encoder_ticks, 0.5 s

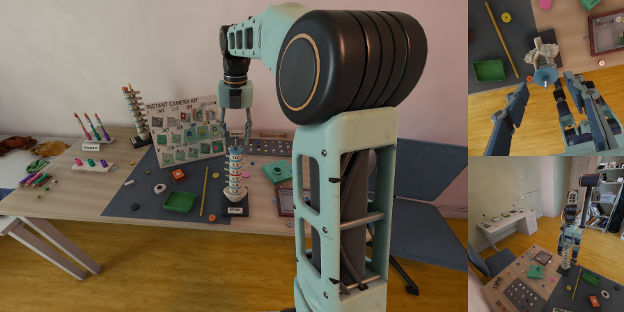R joints -11 21 3 78 -2 82 17, 524 116 358, -1 -1 -100, -5 -100 1, 60. Torso joints 441. Base. Camera 5 133 703, 77 -2 -63, -2 -100 0
1919,2283,2082,2934,2031,2981,2242,60,441,0,0,2048

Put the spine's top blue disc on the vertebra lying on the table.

1921,2282,2082,2956,2034,2957,2238,60,441,0,0,2048
